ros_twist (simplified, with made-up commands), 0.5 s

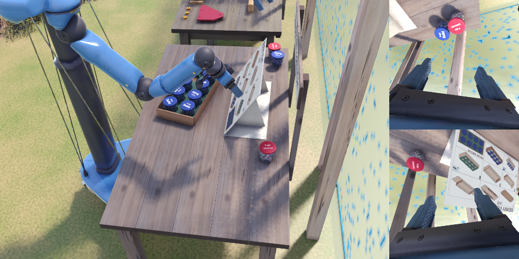R 687 -160 307, 41 33 -85, -64 77 -1, 77. L 736 549 299, 51 -23 -83, 40 91 -1, 88. Base. Camera 887 -1361 1304, -21 67 -71, 97 23 -7

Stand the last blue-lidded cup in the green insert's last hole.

right_twist: {linear: {x: 0.000, y: 0.000, z: 0.000}, angular: {x: 0.00, y: 0.00, z: 0.00}}
right_gripper: {position: 0.077}
left_twist: {linear: {x: 0.001, y: -0.001, z: 0.000}, angular: {x: 0.00, y: 0.00, z: 0.00}}
left_gripper: {position: 0.088}
cmd_vel: {linear: {x: 0.079, y: -0.061}, angular: {z: -0.187}}
